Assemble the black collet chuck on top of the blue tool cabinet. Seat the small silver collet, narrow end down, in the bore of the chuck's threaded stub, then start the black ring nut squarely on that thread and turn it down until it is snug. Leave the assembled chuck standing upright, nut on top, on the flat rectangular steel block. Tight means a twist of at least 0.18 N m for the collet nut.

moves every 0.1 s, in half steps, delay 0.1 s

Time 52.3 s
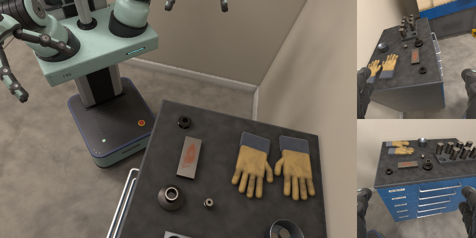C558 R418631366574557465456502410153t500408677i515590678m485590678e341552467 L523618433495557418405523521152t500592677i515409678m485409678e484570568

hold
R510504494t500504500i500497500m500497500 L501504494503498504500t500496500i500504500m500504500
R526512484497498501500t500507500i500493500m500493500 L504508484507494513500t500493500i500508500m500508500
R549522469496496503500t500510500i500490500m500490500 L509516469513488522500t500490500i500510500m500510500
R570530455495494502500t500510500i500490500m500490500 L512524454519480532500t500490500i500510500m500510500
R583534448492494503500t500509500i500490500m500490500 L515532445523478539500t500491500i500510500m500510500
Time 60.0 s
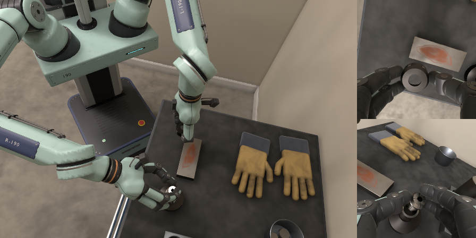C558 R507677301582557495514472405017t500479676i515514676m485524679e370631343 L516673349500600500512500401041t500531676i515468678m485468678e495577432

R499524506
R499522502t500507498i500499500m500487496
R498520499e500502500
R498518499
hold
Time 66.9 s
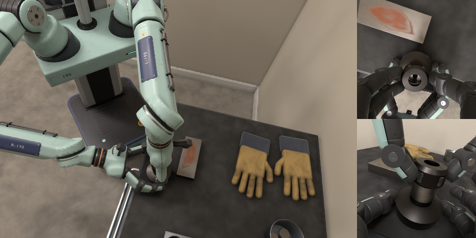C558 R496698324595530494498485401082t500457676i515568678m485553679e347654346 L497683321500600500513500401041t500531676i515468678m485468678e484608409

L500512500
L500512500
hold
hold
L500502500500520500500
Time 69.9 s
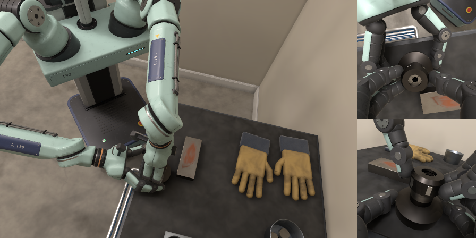C558 R496698324595530494498485401082t500456676i515568678m485553679e347654346 L497686322500600500539500592041t500531676i515468678m485468677e495609411

L498502499500584500500
L498502499500584500500
L498502499500584500500
L498502499502584501500
L498502499502582501500
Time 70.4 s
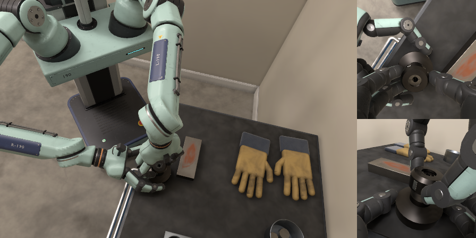C558 R496698324595530494498485401082t500456676i515568678m485553679e347654346 L498686322500600500595500530041t500531676i515468678m485468677e497611411

L498502499500582500500
L498502499500584500500
L498502499500584500500e510512498
L498502499500584500500e519518498
L497502501500578500500
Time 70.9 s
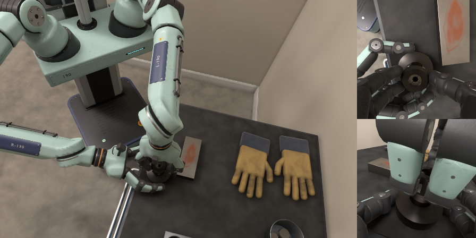C558 R496698324595530494498485401082t500456676i515568678m485553679e347654346 L498686321500600500589500454041t500531676i515468678m485468677e499613410

L497502501500564500500e511512497
L497502501500546500500
L500502500500522500500
L500502500500506500500
hold
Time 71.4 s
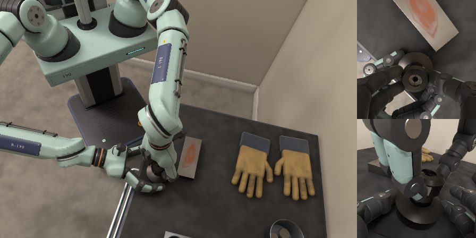C558 R496698324595530494498485401082t500456676i515568678m485553679e347654346 L497686321500600500562500421041t500531676i515468678m485468677e500615410

hold
L499504502500504500500t500494499i500505499m500504499
L499504502500506500500t500499500i500501500m500501500
L500502500500500500500t500501500i500499500m500499500
L500502500500490500500
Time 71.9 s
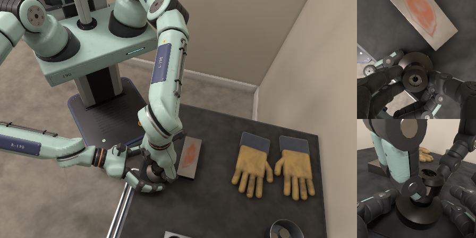C558 R496698324595530494498485401082t500456676i515568678m485553679e347654346 L497686321500600500559500419042t500533677i515468678m485468677e500615410

L502502501500474500500t500501500i500499500m500499500
L502500501500456500500i500499500m500499500
L501500503500438500500t500503500i500496500m500496500e494492499
L501500503500424500500e482482500
L501498503500416500500i500498500m500498500e471476499
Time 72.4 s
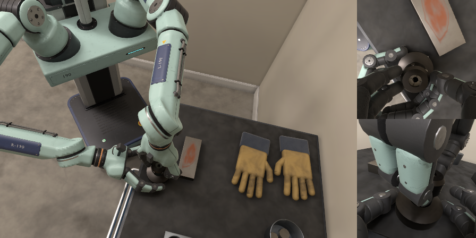C558 R496698324595530494498485401082t500456676i515568678m485553679e347654346 L497686321500600500585500448048t500535677i515464678m485465677e498613410

L502498501500414500500t500502500e469478500
L502498501500416500500
L501498503500416500500
L501498503500416500500
L498500504500416500500
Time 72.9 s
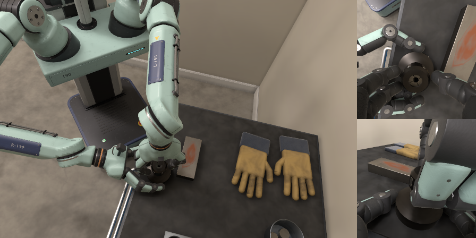C558 R496698324595530494498485401082t500456676i515568678m485553679e347654346 L497686322500600500597500524052t500538677i515463678m485464677e494609410

L499500502500416500500
L499500502500414500500m500500501
L499500502500414500500
L498498504500416500500
L499498502500416500500
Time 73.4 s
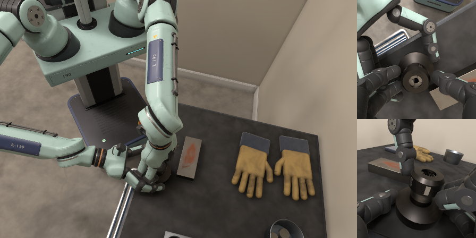C558 R496698324595530494498485401082t500456676i515568678m485553679e347654346 L497686322500600500557500582052t500538677i515463678m485464678e492608410

L500500500500416500500
L499500502500416500500
L497500501500416500500
L497498501500414500500
L498500499500412500500
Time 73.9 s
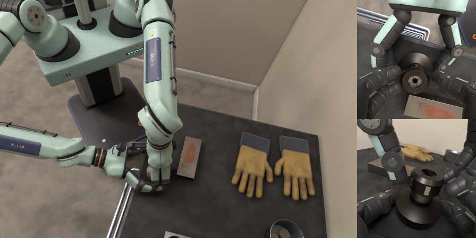C558 R496698324595530494498485401082t500456676i515568678m485553679e347654346 L497686322500600500475499597052t500538677i515463678m485464678e489607410

L500500500498412499500
L500500500498412499500
L498498499500412500500
L498500499500412500500
L498500499500412500500
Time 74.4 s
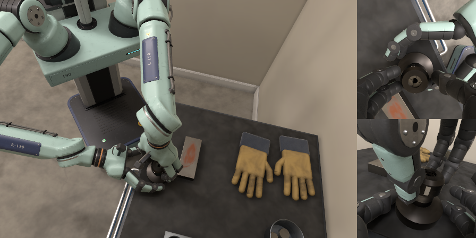C558 R496698324595530494498485401082t500456676i515568678m485553679e347654346 L496686322500600500412500547052t500538677i515463678m485464678e486607410

L500498500500412500500
L501498498500416500500
L501500498500430500500
L500500500500448500500
L500500500500472500500
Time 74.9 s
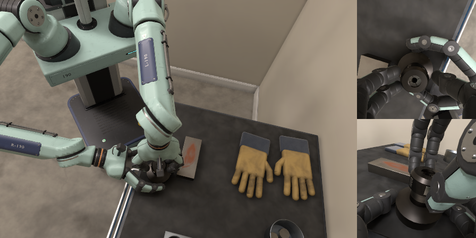C558 R496698324595530494498485401082t500456676i515568678m485553679e347654346 L496686322500600500403500475052t500538677i515463678m485464678e484607409

hold
hold
hold
L502500501500504500500t500497500i500502500m500503500
L501500503500508500500t500495500i500505500m500506500
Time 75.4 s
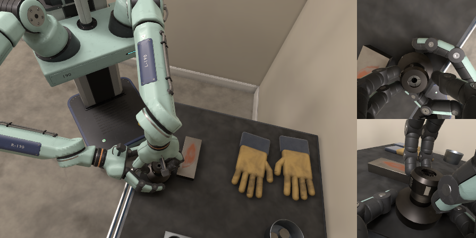C558 R496698324595530494498485401082t500456676i515568678m485553679e347654346 L496686321500600500405500469051t500537677i515463678m485464678e484607409

L499500502500510500500t500495500
L500498500500510500500t500495500i500505500m500506500
L500500500500512500500t500495500i500499500m500501499
L500500500500516500500t500496499i500503500m500504499
L499500502500528500500t500488496i500509498m500511497
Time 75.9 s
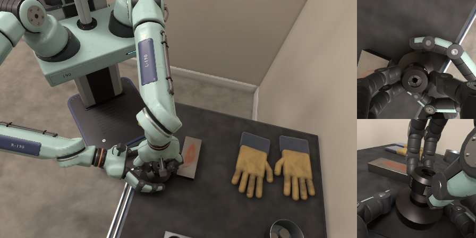C558 R496698324595530494498485401082t500456676i515568678m485553679e347654346 L496686322500600500402500480043t500532677i515466678m485467679e484607409

L499500502500544500500t500481493i500516496m500518495
L499498502500564500500t500479492i500517495m500519494
L501498503500580500500i500517495m500519494
L501498503499586502500
L501498503499588502500m500519495
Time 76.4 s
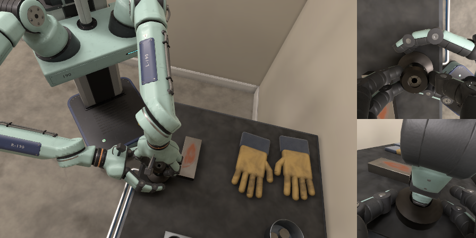C558 R496698324595530494498485401082t500456676i515568678m485553679e347654346 L496687322500600500408500540040t500530676i515468678m485469678e486606410

L502498501500588500500t500479493
L500498500500588500500
L500498500500588500500
L502498501499588502500
L500498500500588500500
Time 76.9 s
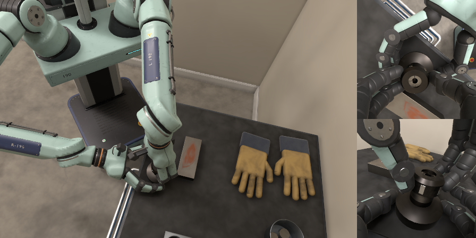C558 R497698324595530493498485401082t500456676i515568678m485553679e347654346 L497687322500600500467500594040t500531676i515468678m485469678e489606410

L500498500500586500500
L500498500500586500500
L500500500500584500500
L500500500500584500500
L500500500502584501500
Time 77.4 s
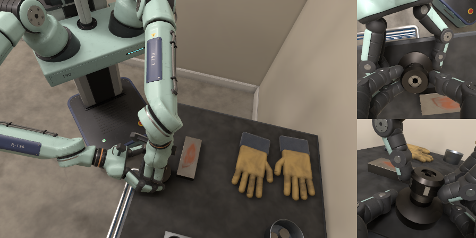C558 R497698324595530493498485401082t500456676i515568678m485553679e347653346 L497687322500600500544500590040t500531676i515468678m485469678e492607411

L498500499502584501500
L498500499500584500500
L498500499500584500500
L498500499500584500500
L498500499500584500500
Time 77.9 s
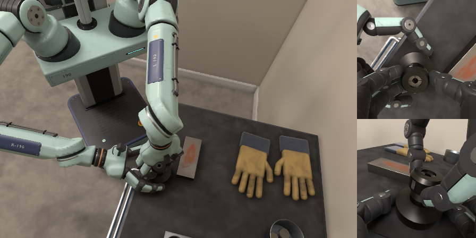C558 R497698324595530493498485401082t500456676i515568678m485553679e347653346 L498687322500600500595500532039t500531676i515469677m485469678e493609410

L498500499500586500500
L498500499500586500500
L498500499500584500500
L498500499502578501500e512516499
L498500499500564500500
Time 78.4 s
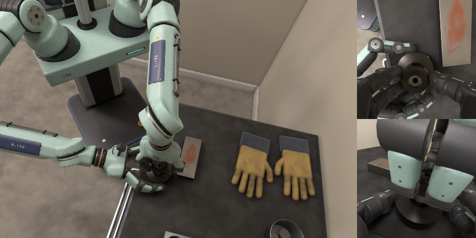C558 R497698324595529493497485401082t500456677i515568678m485552679e347653346 L497687321500600500591500458040t500531676i515468678m485470678e495611410

L500500500500546500500
hold
L502500501500508500500
L504500502
hold
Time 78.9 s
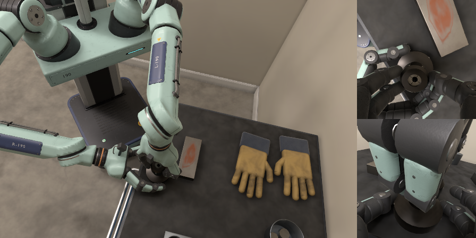C558 R497698324595529493497485401082t500456677i515568678m485552679e347652346 L497687321499600500580500440040t500531676i515467678m485470678e496611410

Rt500497500m500489500 Lt500488497i500511498m500509498
Rt500499500m500499500 L504498502t500499500i500501500m500501500
R496498503i500501500m500501500 L504496502t500501500i500499500m500499500
R498496504 L504496502
R499492502t500501500m500501500 L504492502t500501500m500500499
R500486500 L502484501i500500499m500500499
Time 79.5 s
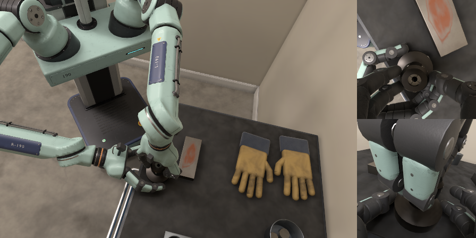C558 R497697324595529494498485401085t500454677i515569678m485554679e347653346 L497686321500600500580500440044t500533677i515465678m485467679e496611410

R500484500i500499500m500499500 L500484500t500504500i500496500m500497500
Ri500498500 Lt500509500i500491500m500492500
Rt500498500i500497500 L502498501m500491500
Rt500495500i500497500 Li500496500m500494500
Rt500492500i500497500 Li500501500m500499500
